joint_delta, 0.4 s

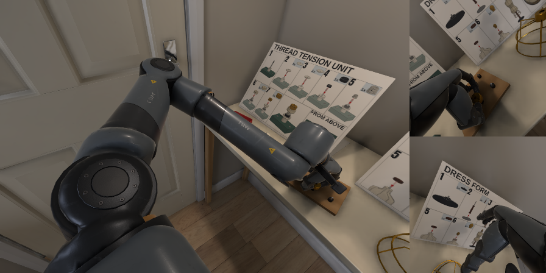R joints 95 67 -66 94 -108 95 -107, 592 -162 227, 0 0 -100, 88 -48 0, 96, tips 17 -13 122, 29 106 123, 6 107 125, -18 107 121. L joints 76 68 -86 130 46 -58 76, 528 66 23, -1 -1 -100, -95 31 1, 9, tips 17 -28 107, 25 -63 109, 6 -45 64, -13 -42 57. Torso joints 469. Camera 105 62 471, 49 55 -67, 75 -66 0

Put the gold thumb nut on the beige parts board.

L494496497497491502502491t501495499i499507496m500500500r500499500
